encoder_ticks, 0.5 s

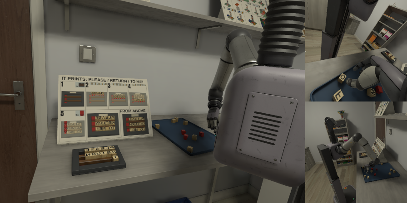R joints 155 43 -55 101 5 -71 -144, 180 -419 76, -34 5 -94, 14 99 0, 16, tips 12 19 105, 13 60 105, 5 37 62, -8 34 55. Torso joints 821. Base. Camera 74 439 379, 46 -86 -23, -86 -49 10
3815,2542,1420,3198,2107,1237,414,16,12,19,105,13,60,105,5,37,62,-8,34,55,821,0,0,2048

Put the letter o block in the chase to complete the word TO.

3791,2592,1428,3191,2094,1280,403,18,12,19,104,13,61,105,5,37,62,-8,34,55,821,0,0,2048
